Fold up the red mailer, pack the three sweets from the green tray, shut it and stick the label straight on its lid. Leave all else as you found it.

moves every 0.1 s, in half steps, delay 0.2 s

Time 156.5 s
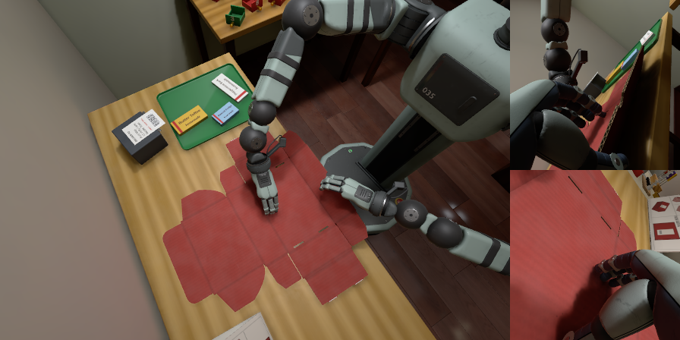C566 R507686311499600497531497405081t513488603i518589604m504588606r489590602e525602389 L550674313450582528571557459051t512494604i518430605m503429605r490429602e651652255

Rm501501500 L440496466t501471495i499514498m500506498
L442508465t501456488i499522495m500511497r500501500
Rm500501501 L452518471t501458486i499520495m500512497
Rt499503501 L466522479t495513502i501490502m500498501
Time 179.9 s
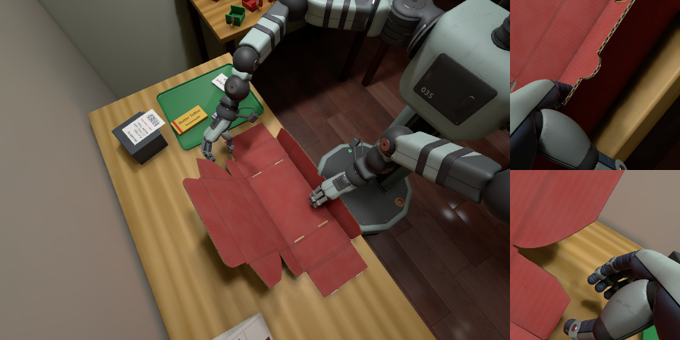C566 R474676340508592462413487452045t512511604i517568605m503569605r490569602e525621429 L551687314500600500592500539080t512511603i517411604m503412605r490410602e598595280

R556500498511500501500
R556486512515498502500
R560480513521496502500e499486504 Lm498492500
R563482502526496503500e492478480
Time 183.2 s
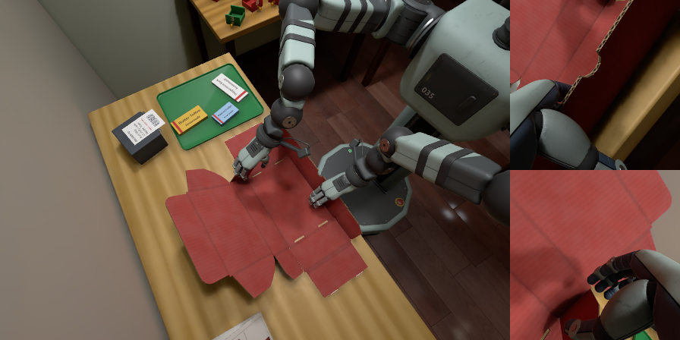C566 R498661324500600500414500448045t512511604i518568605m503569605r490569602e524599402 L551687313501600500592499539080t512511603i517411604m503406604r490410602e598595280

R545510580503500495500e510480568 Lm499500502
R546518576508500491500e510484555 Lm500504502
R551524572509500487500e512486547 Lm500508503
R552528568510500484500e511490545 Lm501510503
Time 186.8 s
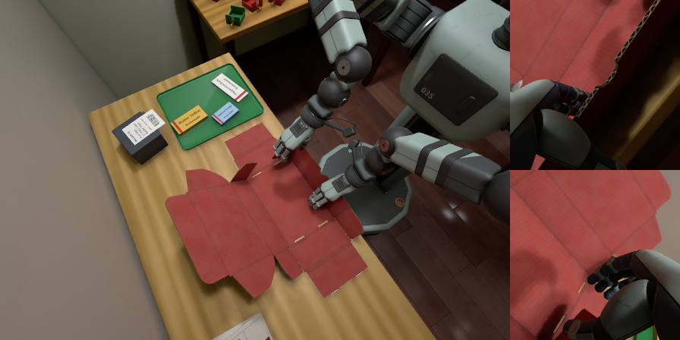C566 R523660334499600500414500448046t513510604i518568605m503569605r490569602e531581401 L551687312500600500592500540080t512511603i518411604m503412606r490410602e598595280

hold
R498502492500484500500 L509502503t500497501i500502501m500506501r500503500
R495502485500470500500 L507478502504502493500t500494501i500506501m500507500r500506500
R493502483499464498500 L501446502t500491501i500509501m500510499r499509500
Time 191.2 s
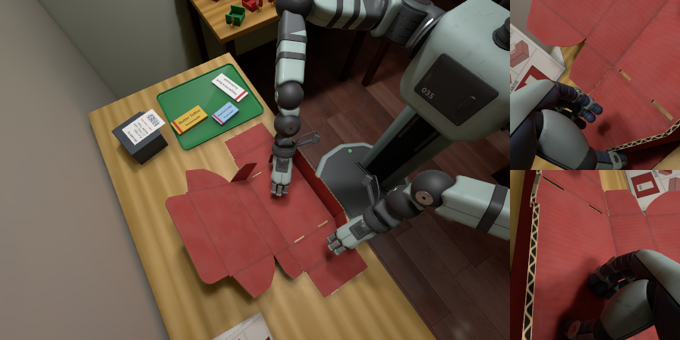C566 R518686321500600500484500401046t513509604i518568605m503567605r490569602e522605407 L551675281500600500586500552046t511491604i517432605m504432605r489431602e618591263

L467490556
Ri500501501m500505502 L481498560t503498500
Rt501508500 L492506563
L504514563
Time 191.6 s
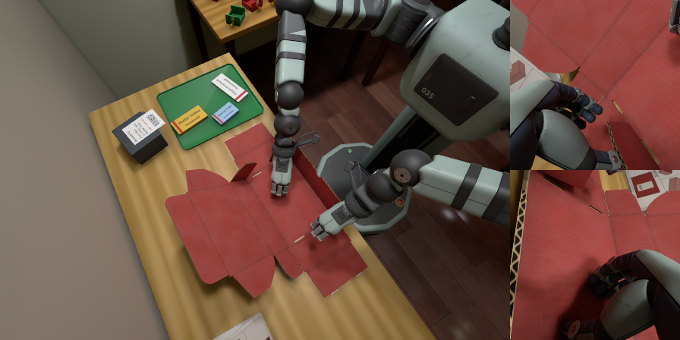C566 R518686321500600500484500401046t513509604i518568605m503567605r490569602e522605407 L542672291500600499586500552045t511489604i517432605m504432605r489431602e608589272

Rt501508499 L512520555e471512528
L515520542
Rt500508500 L511514524t501501501
Rm499505501 L507508508t501502501
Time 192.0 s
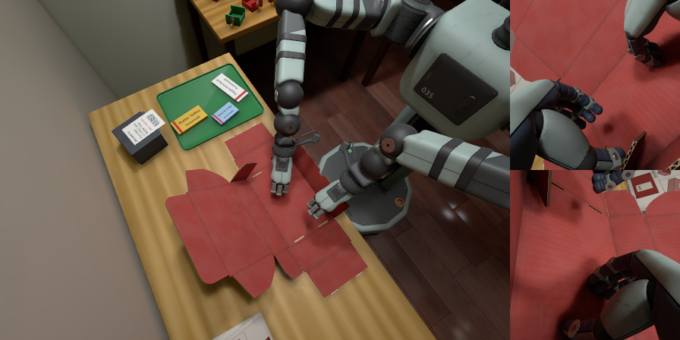C566 R518686321500600499485499401046t513510604i518569606m504568605r490569602e522605407 L544675304500600499586500552043t513488604i517432605m504432605r489431602e601590279

Rt500507500i500500499 L504494499
L506476492
L509458487t500502500
Rt500506500 L512446484t499502499
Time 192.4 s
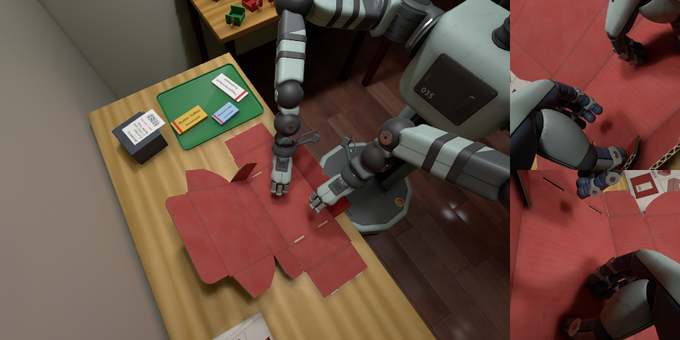C566 R518686321500600499485499401044t513511604i518569605m503568605r490569602e522605407 L545675306500600499586500552044t514488605i517432605m504432605r489431602e602589279

L512448484
L509458487502500499500t499500499
L506474492
Le507486502
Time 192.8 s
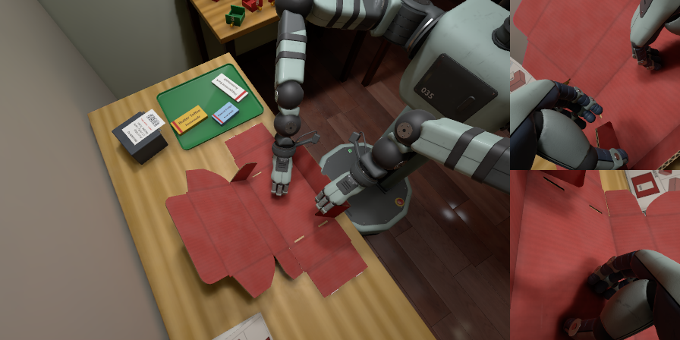C566 R518686321500600500485499401044t512511604i518568605m503568605r490569602e522605407 L548664303500600499585500552046t513490604i517432605m504432605r489431602e608582277

Rt501505500 L499498498
hold
hold
hold
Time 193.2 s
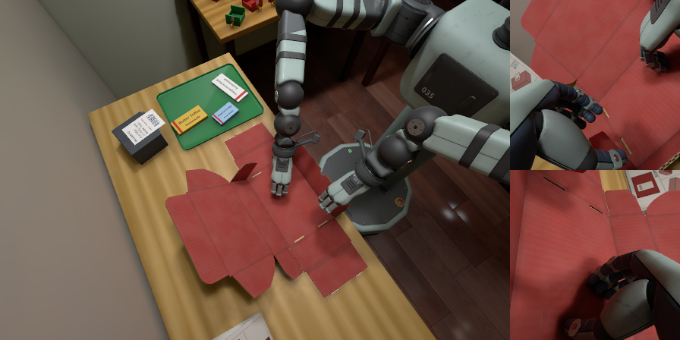C566 R518686321500600500485500401044t513511604i518568605m503568605r490569602e522605407 L548662303500600500585500552045t513490604i517432605m504432605r489431602e609580277

hold
L499502498
L499502496
hold
Rt501504500m500506501
hold
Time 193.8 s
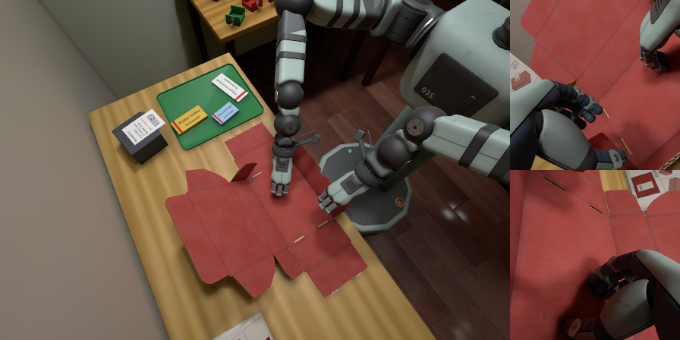C566 R518686321500600500485500401044t513511604i518568605m503568605r490569602e522605407 L548662302500600500586500552045t513490604i517432605m504432605r489431602e609580277

Rm500506502 L499500496
L491500478
L482500455
L473498433
L467498418
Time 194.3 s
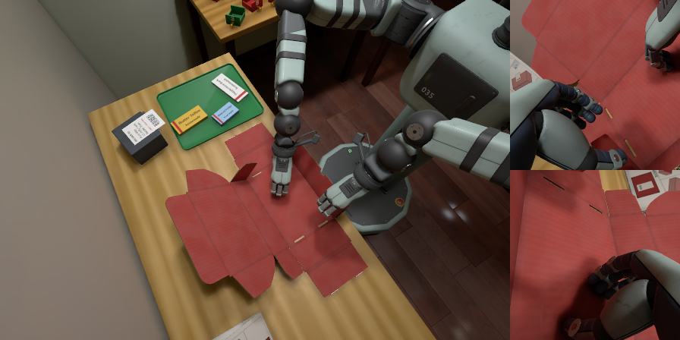C566 R518686321500600499485499401044t513511604i518568605m504568605r490569602e522605407 L546662298500600500585500552045t513490604i517432605m504432605r489431602e611581274

L465500410
Rt500504500 L465504410501500502500e517528468
L468518414505500509500
L471534417511500516500
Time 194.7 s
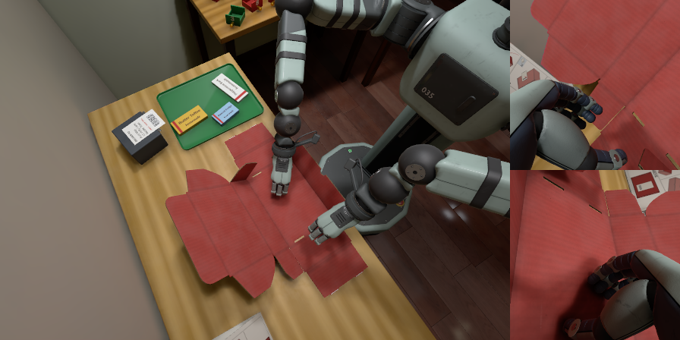C566 R518686321500600499484499401045t513511604i518568605m504568605r490569602e522605407 L538662280500600500586500552045t513490604i517432605m504432605r489431602e615585267

Rt500503501m499507502 L476546420514498519500
L477556423515498523500
L476560428518498526500
L477558432518498524500
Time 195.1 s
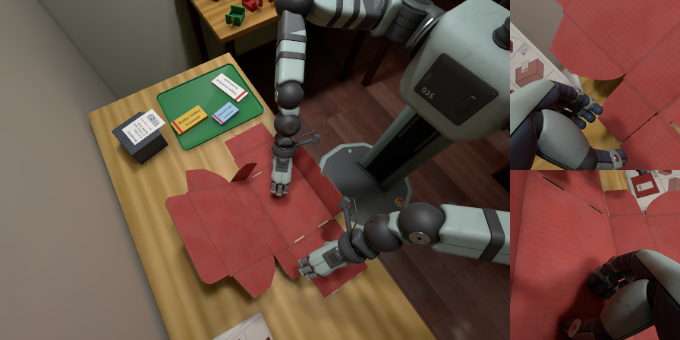C566 R518686321500600499484499401045t513511605i518568605m503568605r490569602e522605407 L531671263487599510585506553045t513490604i517432605m504432605r489431602e621597258

L482552462515498521500
L489544497509498516500
Rt500504500m500508502 L502520527
L517496543499500498500e511494497
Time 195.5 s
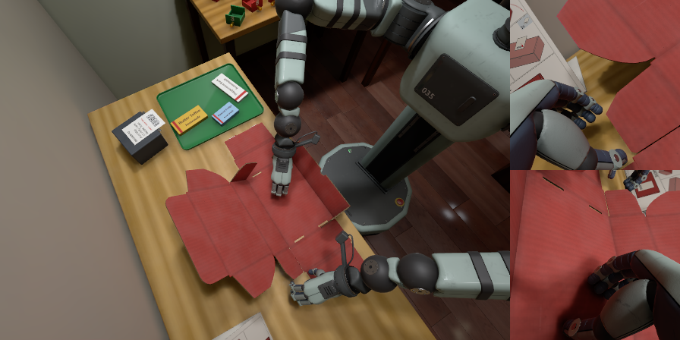C566 R518686321500600500484500401045t512510605i518568605m503567605r490569602e522605407 L527682255472594521583513555045t513490604i517432605m504432605r489431602e624609254

L532478545496502493500e513480496
Rt500504499m500509501 L542472544493502490500
L540474549488502483500
L531478555485502477500i501503500
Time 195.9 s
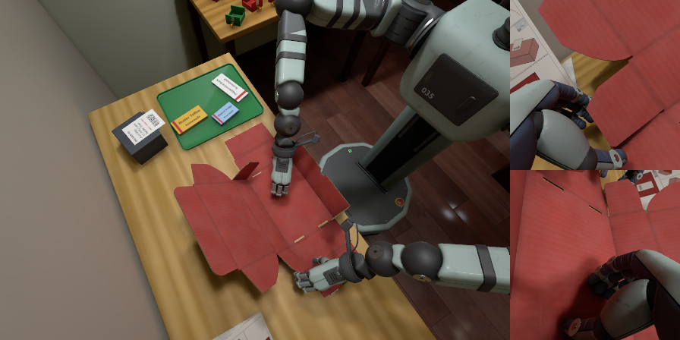C566 R518686321500600500484500401045t512510605i518568605m503567605r490569602e522605407 L534679264475595518583512554046t513490604i517430605m504432605r489431602e628605253

L513476565482504474500
L497476568481504472500
Rt501503500 L477480563483502478500
L462484555487500483500
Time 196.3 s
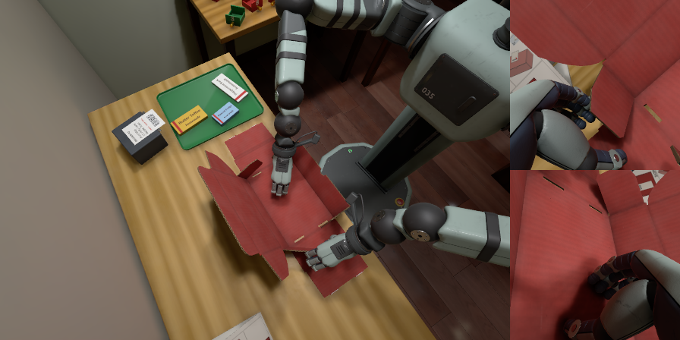C566 R518686321500600499484499401045t512511604i518569605m503568605r490569602e522605407 L538674276492600506586504552045t513490604i518432605m504432605r489431602e618594260

Ri500499500m500508502 L449492545
Rt500503501i500499501 L441500534499500496500
L440510522e453526539
L439518512
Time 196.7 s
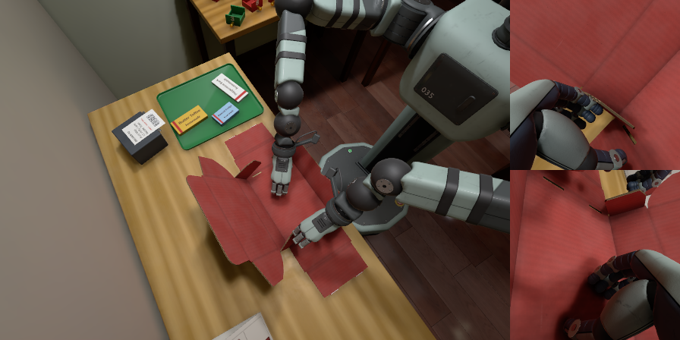C566 R518686321500600499484499401045t513511604i518568605m504569605r490569602e522605407 L528672286500600500586500552045t513490604i518433605m504432605r489431602e604592274

Rm500507502 L447522505
L461520501i500499500
L479512498
Rm500506502 L495502497i500498500
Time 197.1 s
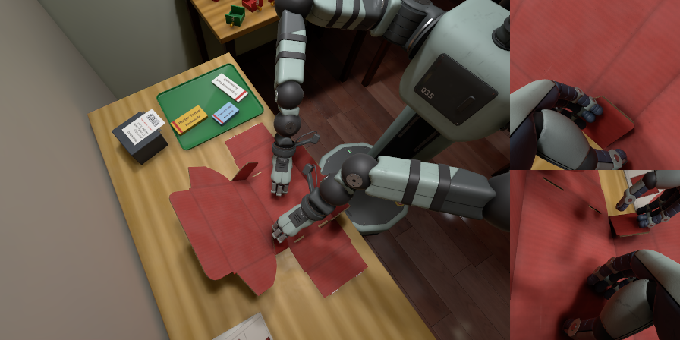C566 R518686321500600499484499401045t513511605i518568606m504569605r490569602e522605407 L517676288500600500586500551044t513490604i518433605m504432605r489431602e597598281

Rt500502500i499500500 L503484491
L506468486
L507452481i500498500
Ri500500499m499505501 L509444481
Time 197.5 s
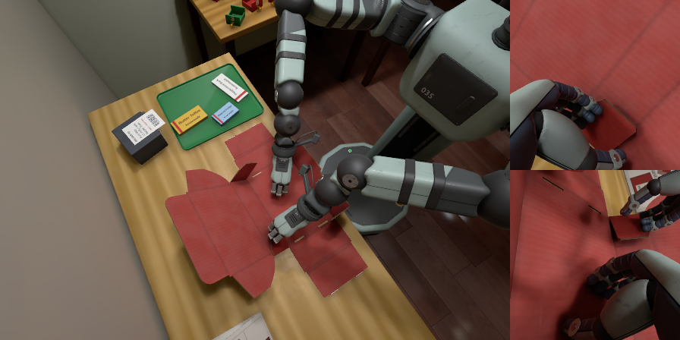C566 R518686321500600499484499401045t513511605i517568606m504569606r490569602e522605407 L517673287500600500586500551045t513490604i518432605m504432605r489431602e597597280

Rt499503500 L507450483
L505466488i500501500
L502482493i500501500
hold
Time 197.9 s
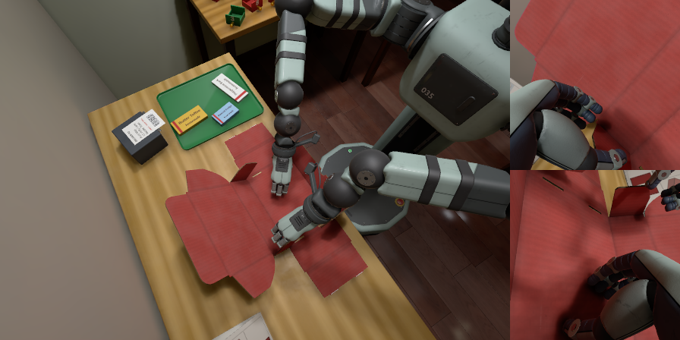C566 R518686321500600499484499401045t513511604i517567605m503569605r490569602e522605407 L518662283500600500586500551045t513490604i518431605m504432605r489431602e601591279

hold
hold
Rm500504501
R502522506 L500502500
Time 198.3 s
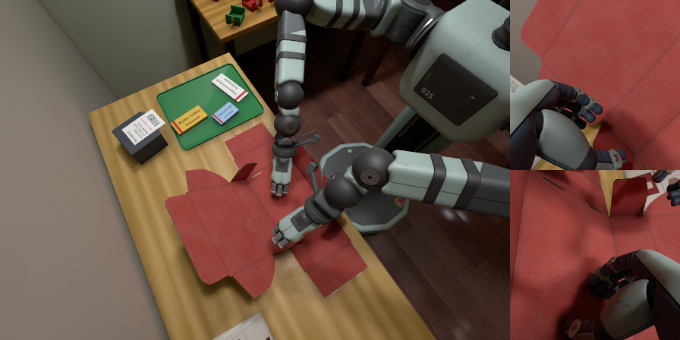C566 R518686321500600499484499401045t512510604i517568605m503569605r490569602e522605407 L518662283500600500586500551045t513490604i518432605m504432605r489431602e601590279

R502506506 L507502508500512500500
R502482506m500504502 L515502521500528500500
R501448504t500501500m500502502 L521500527500536500500
R504416501t500498500m500498500e508462514 L524498530500536500500
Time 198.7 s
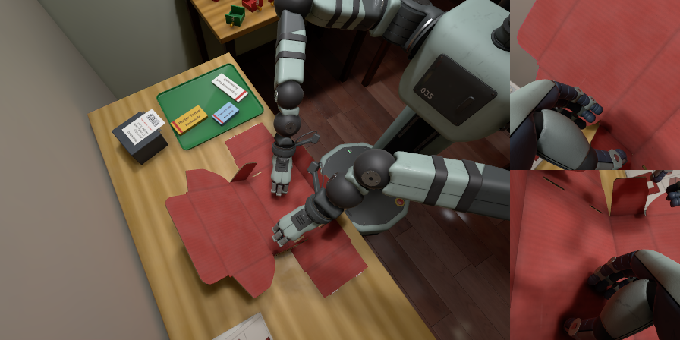C566 R518685322500600500484500401045t512513605i517568605m503572606r490569602e523604408 L519662285500600500590500543045t513490604i518432605m504432605r489431602e603589277

R501406504499498502500m500496499 L526498532500536500500
R495410506499492504500t500501500i500499500m500498498r500499500 L524500530500536500500e520506475
R485436507498484509500t500504500i500495501m500496499r500495500 L519500530500536500500
R473468508496476514500m500494500 L519502528500536500500
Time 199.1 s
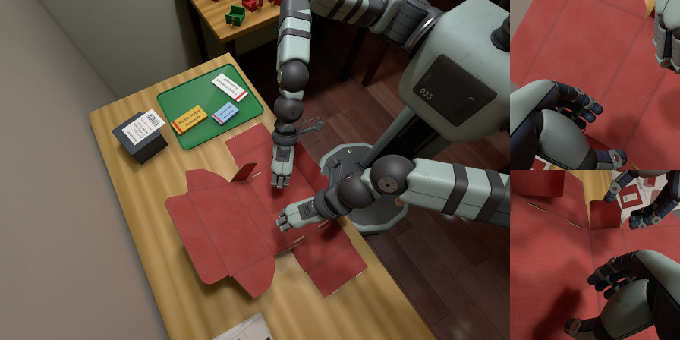C566 R517666322499600499487499401044t512512605i517568605m503570606r490569602e525594412 L524662292500600500599500516045t513490604i518432605m504432605r489431602e609588271

R468490512494472516500m500495500r500495500 L519502530500538500500
R469496514495470518500t501500500i500499500m500498500r500498500 L522502531500538500500
R471496513495470518500t501505499i500497499m500499499 L524506530500536500500
R470498511494470516500t500501500i500500499m500498500 L521514529500534500500
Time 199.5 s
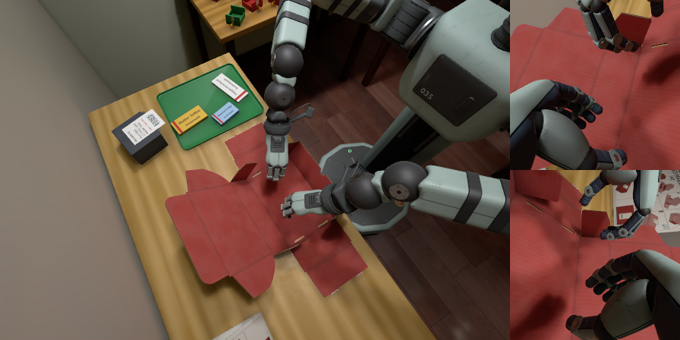C566 R510662324488599495507496400036t512515605i517563606m503565605r490563602e526593416 L528663298500600499599500488045t513490604i518432605m504432605r489431602e612588268

R470500511496470516500 L516542520500526500500
R468500512497470518500 L510574512500516500500e484550490
R468500512495470518500t500499500 L506584505e483558491
R471500513494470516500 L504576499500502500500
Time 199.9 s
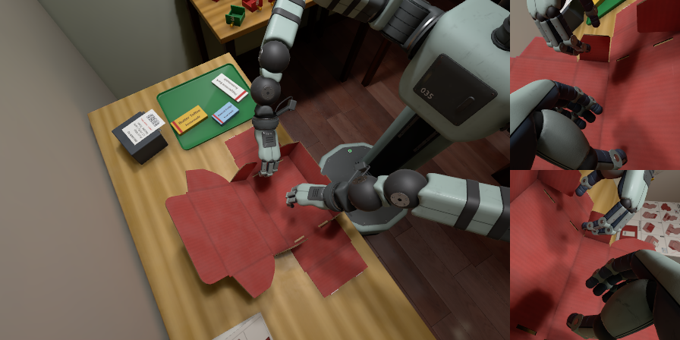C566 R503661327477597488531495405034t513516604i517563605m503563605r490563602e526594418 L531672303500600499595500468045t513490604i518432605m504432605r489431602e612594266

R472498512494472516500 L502556499
R474496512496474516500 L502540501
R483498507497482511500 L504532501
R494498502 L504528499
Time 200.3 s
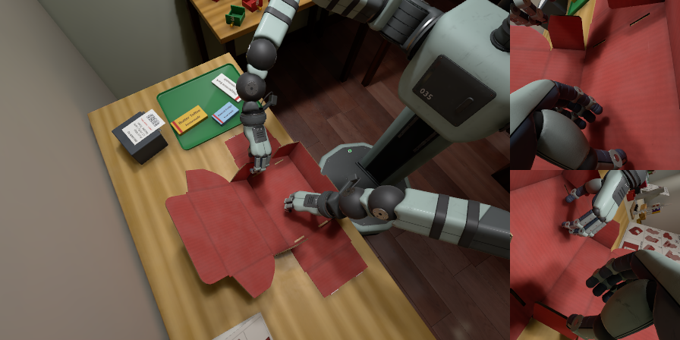C566 R496661329469593479551497414034t513516604i517563605m503563605r490563602e526595419 L532685303500600499595500467045t513490604i518432605m504432605r489431602e609602265

L502518499
hold
Lt500498501
hold
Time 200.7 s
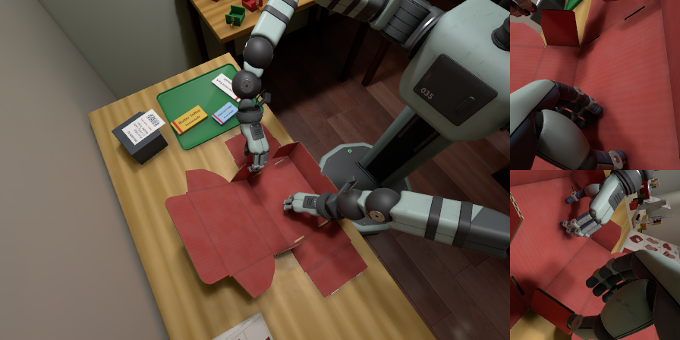C566 R495661330468592477554497416034t513516604i517563605m503563605r490563602e526595419 L531687303499600499595501468046t513491604i518433605m504432605r489431602e608603265

R502502499 Lt499498501i500498500
R499516496495500506500 Lt499497501
R496534493489498514500t500501500m500499500r500499500 Lm499499500
R495540489490500516500t500503500i500497501m500497500r500497500
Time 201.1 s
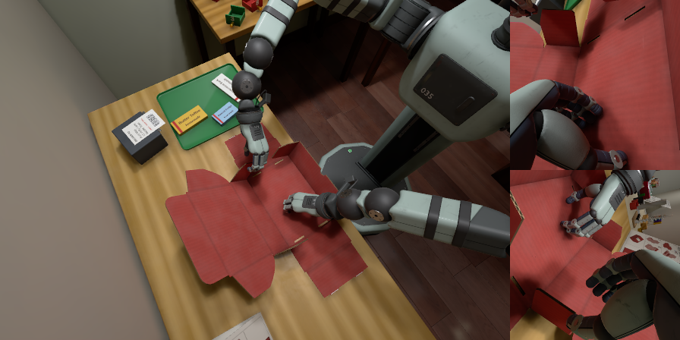C566 R495662329466591476554497416034t513516604i517563605m503563605r490563602e526596419 L531687303500600499595500467046t513491605i518432605m504432605r489431602e608603266

R494534487496504514500t500507499i500497500m500498499r500495500e492524494 Lt500499500
R495526485502506512500t500501500i501500500m500499500r500499500 L507518496t500494499i500503500m500501500
R498522486505506509500t500502500i500498500m500497500r500497500 Lt501488499i500507500m501503500
R502514485511506509500t500503500i500496500m500496500r500496500 Lt501482498i500510500m501505500
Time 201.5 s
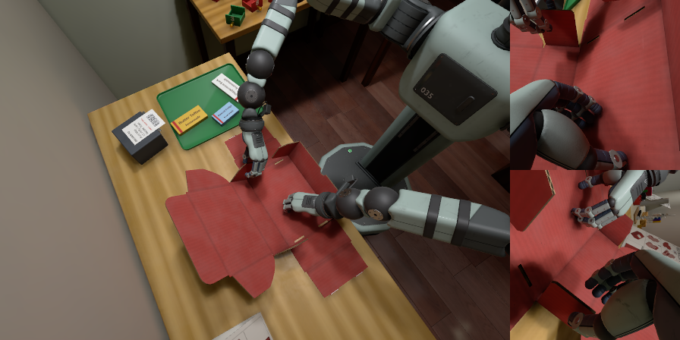C566 R493670327457586473552500415028t513520604i517560605m503561605r490560602e524600418 L531687303500600499595500467047t512492605i518431605m503432605r489431602e608603266

R504508484517506509500m500495500r500495500 Lt501484498i500508499m500504499
R506504484522506510500t500504500i500495500m500495500r500495500 Lt500488499i500504500m500501500
R504504484524508511500t500503500i500496500m500495500r500496500 Lt500495500i500501500m500498500
R504504486524508511500t500503500i500496500m500495500r500495500 Lt500499500i500498500
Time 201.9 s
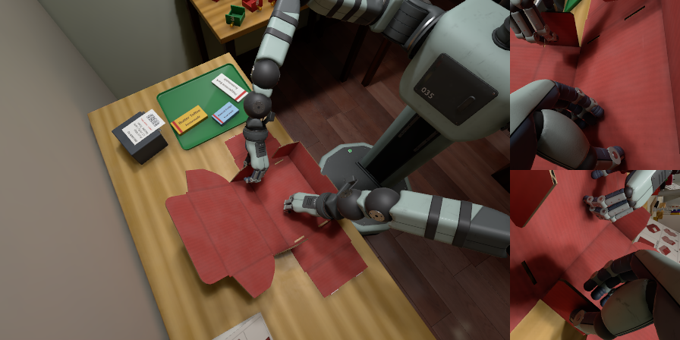C566 R493672324450585485548513413021t513522604i517557605m503556605r490555602e524597410 L531687303500600500595500467035t513484604i518437605m503436604r489431602e608603265

R506504486524508510500t500503500i500495500m500495500r500496500 Lt500501500i500497500m500498500
R506504484524508510500t500504500i500495500m500495500r500496500 Lt500502500i500496500
R506504484524508510500i500495500m500496500r500496500 Lt500503501
R506504486524506510500t500504500i500495500m500495500r500495500 Lt500503501m500498501
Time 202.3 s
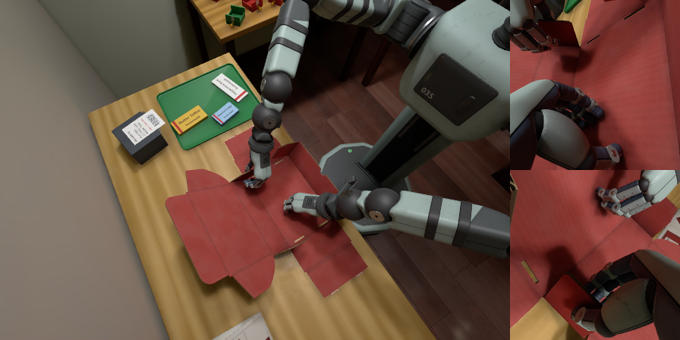C566 R493673322444583502542530414014t513525604i517552605m503550605r490551602e526593401 L531687303500600500595500467035t513484603i518438604m504434605r489431602e608603265

R506504486522506510500t500499500i500495500m500495500r500495500 Li500496501
R505502490515504508500i500495500m500495500r500494500 Lt500504501
Rt500501500i500495500m500498500
R500500500t501514496i500494497m500497498
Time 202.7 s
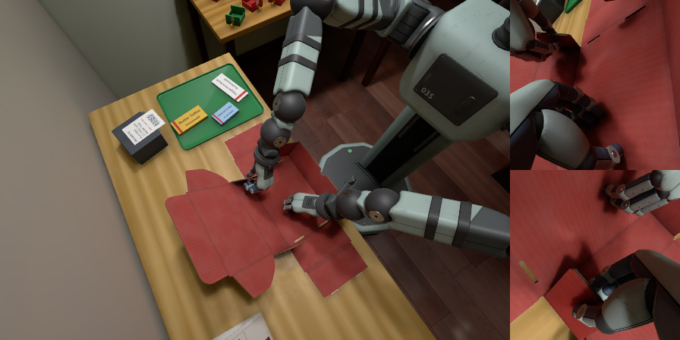C566 R494674319438577518535547419006t513527604i517546606m503545605r490545602e530590387 L531687303499600500595500467037t513484604i518435605m504434605r489431602e608603265

Rt502527489i499487493m500494496r500497500
Rt505536480i499482488m501491494
Rt504533480i498479487m501492495 Li500497500
Rt504531481i499477487m501491495r500498500
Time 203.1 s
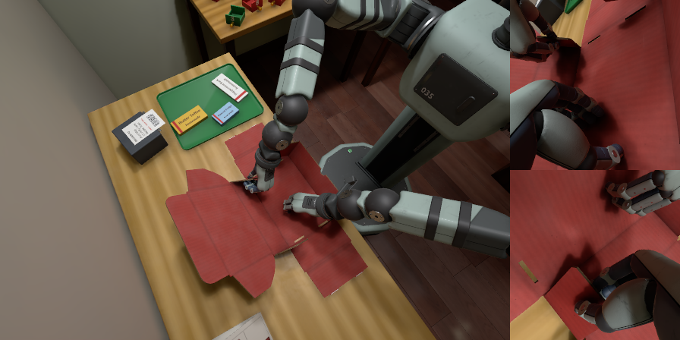C566 R494674319438576519534548419000t514533603i517544605m504541604r489541603e530590385 L531687303499600500595501467037t513485604i518436605m504434605r489431602e608603265

Rt503530482
hold
R501500502
hold
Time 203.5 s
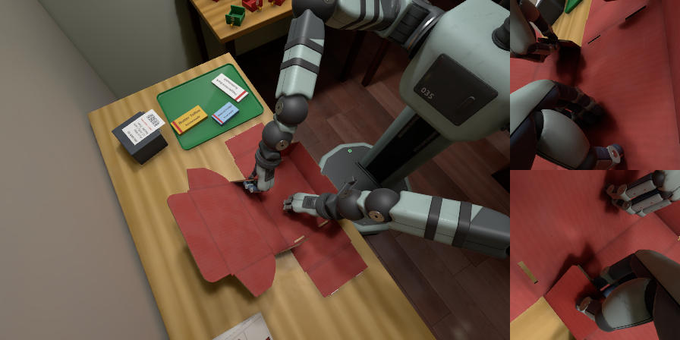C566 R494674319438576519534548419000t515534603i518544605m502541603r489539603e530590385 L531687303499600500595501467038t513485604i518434605m504433605r489431602e608603265

R501500502
hold
hold
L508494498
L506468498
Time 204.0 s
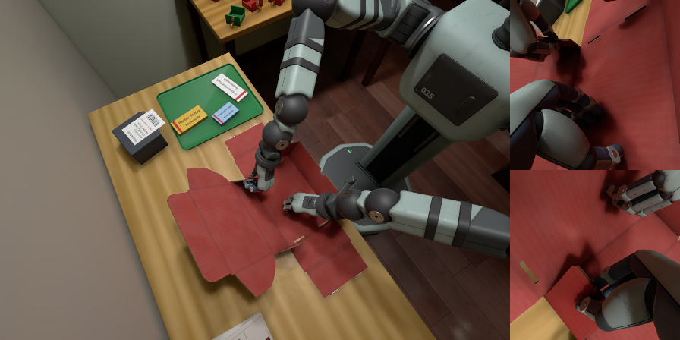C566 R494674319438576519534548419000t514534603i518544605m502541603r489539603e530590385 L531687303499600500595501467038t513485604i518433605m504433605r489431602e608603265

Rt502530482 L502434501t499503500r500501500
L503412503502498501500i500499500m500499500e520458498
L509406495502496501500t500505500i500495500m500496500r500497500
Rt502530482m502491494 L515414481506494500500t500508500i500492500m500492500r500493500
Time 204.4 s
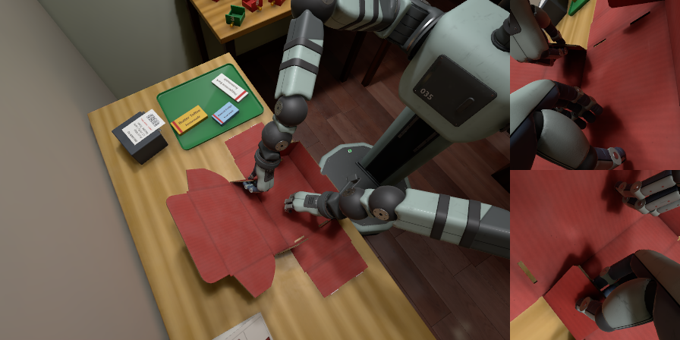C566 R494674319438576519534548419000t514534603i518544605m502541603r489539603e530589385 L532678303500600500595500467043t513488604i518433605m504432606r489431602e611596265

L529444458513486502500t500508500r500493500
L546476436521478506500
L553494426523476508500
L555500425523476508500
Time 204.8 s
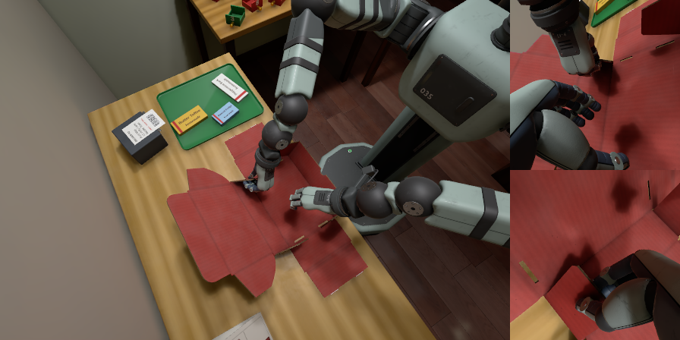C566 R494674319438576519534548419000t514534603i518544605m505541604r489539603e530590385 L536663296498600507597503476058t512496604i518425605m504425606r489425602e624591259

L554500429525476505500e586538459
R501500504502502499500 L552500430525476505500e586538468
R496500499506504492500 L552500430523476506500e583534477
R489500497508508485500 L552504430523474506500e579532485
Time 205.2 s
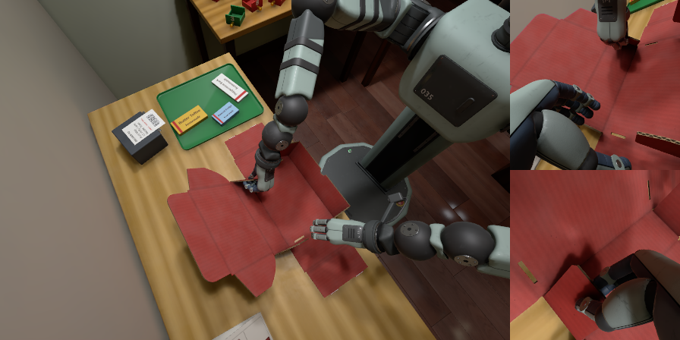C566 R494674319438576519534548419000t515534603i518544605m506541604r489539603e530590385 L547662280490597524599511495060t512497604i518425605m504424606r489424602e644598249

R486500494509510483500 L549512435524476503500e568536490
R486500496511510482500 L545518441523476501500
R484502496511508480500t501530482r501497498 L542524446525476499500
R484502496511506480500 L541530448524476497500
